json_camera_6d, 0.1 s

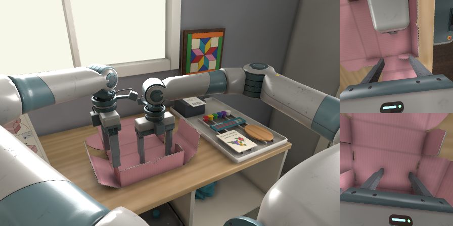R -53 162 823, -2 89 46, 88 -20 42, 91. L -188 135 732, 0 90 44, 47 39 -79, 89. Base. Camera 534, 1 -89 -46
{"right": {"position": [-0.053, 0.162, 0.823], "rotation": [-0.470, -0.415, 0.779, 0.882, -0.203, 0.424], "gripper": 0.091}, "left": {"position": [-0.188, 0.135, 0.732], "rotation": [0.881, -0.209, 0.425, 0.474, 0.391, -0.789], "gripper": 0.089}, "base": [0.000, 0.000, 0.000]}

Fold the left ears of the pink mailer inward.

{"right": {"position": [-0.052, 0.175, 0.830], "rotation": [-0.472, -0.411, 0.779, 0.881, -0.206, 0.425], "gripper": 0.092}, "left": {"position": [-0.192, 0.129, 0.736], "rotation": [0.880, -0.209, 0.427, 0.476, 0.408, -0.779], "gripper": 0.089}, "base": [0.000, 0.000, 0.000]}
